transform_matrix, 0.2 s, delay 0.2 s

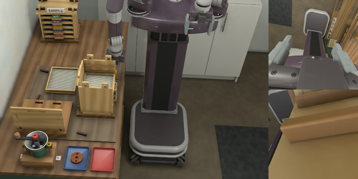R 193 -295 91, -17 -1 -99, 0 -100 1, 20. L 273 86 413, 0 0 -100, 0 -100 0, 94. Base. Camera 1657 -195 1457, -69 0 -72, -3 100 3
right matrix: 0.986 0.002 -0.166 0.193 0.001 -1.000 -0.007 -0.295 -0.166 0.006 -0.986 0.091; gripper: 0.020
left matrix: 1.000 0.000 -0.001 0.273 0.000 -1.000 0.001 0.086 -0.001 -0.001 -1.000 0.413; gripper: 0.094
base: 0.000 0.000 0.000

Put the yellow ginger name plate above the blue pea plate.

right matrix: 0.984 -0.006 -0.176 0.189 -0.008 -1.000 -0.009 -0.293 -0.176 0.010 -0.984 0.070
left matrix: 1.000 0.000 -0.002 0.273 0.000 -1.000 0.000 0.087 -0.002 0.000 -1.000 0.413
